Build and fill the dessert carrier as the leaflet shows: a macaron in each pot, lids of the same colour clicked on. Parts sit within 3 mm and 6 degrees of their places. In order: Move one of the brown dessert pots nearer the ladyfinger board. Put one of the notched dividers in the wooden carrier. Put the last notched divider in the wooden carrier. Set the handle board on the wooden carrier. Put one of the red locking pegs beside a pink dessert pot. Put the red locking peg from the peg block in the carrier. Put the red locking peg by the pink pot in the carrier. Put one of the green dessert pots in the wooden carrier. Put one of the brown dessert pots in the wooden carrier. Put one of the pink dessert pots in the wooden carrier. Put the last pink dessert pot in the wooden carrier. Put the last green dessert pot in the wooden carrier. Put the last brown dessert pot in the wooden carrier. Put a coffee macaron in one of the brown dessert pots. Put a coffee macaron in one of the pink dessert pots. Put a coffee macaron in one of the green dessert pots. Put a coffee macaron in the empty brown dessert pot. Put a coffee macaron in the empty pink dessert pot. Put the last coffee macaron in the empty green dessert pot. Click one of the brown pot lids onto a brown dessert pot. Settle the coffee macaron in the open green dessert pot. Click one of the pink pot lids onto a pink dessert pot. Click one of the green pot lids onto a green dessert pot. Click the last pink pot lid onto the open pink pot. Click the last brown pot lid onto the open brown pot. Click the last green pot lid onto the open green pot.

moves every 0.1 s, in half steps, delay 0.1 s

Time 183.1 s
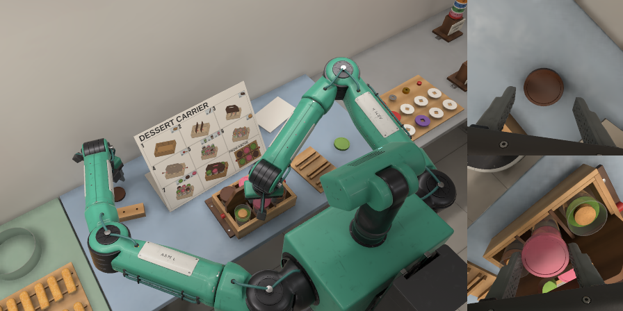C553 R515792426498597525400500493058e575717481 L390811448500600500546500589073e422739361

hold
hold
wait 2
R504498500
R506498500
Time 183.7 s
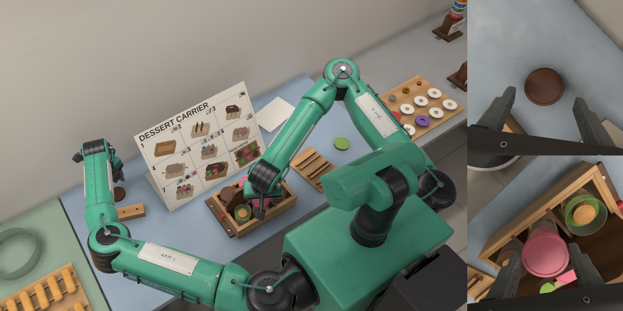C553 R515792426498597525400499493058e575717481 L390811448500600500546500589073e422739361

hold
hold
R503498501
hold
R503500501 L502500499
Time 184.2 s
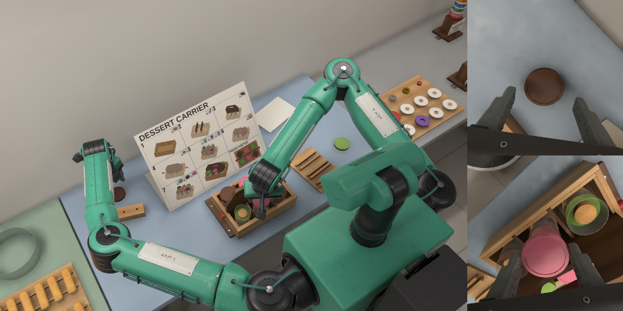C553 R516792426498597525400499493058e575717481 L390811448500600500546500589073e422739361

R503510501 L501516497
R503518503 L503534497
R502522504 L501538497
R502518504 L502532499
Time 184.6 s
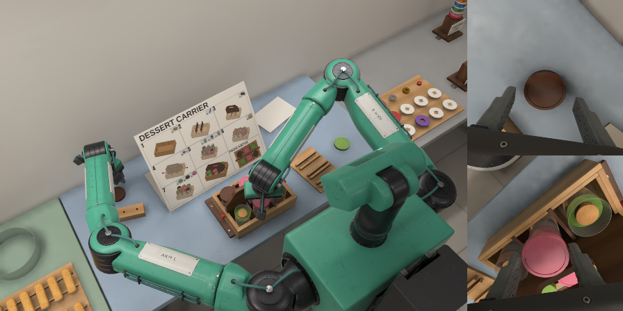C553 R516795427498597525400499493058e575719482 L390816447500600500546500589073e422742362

R502510506 L504518498
R503504507
R503500507
R502500506497500499500
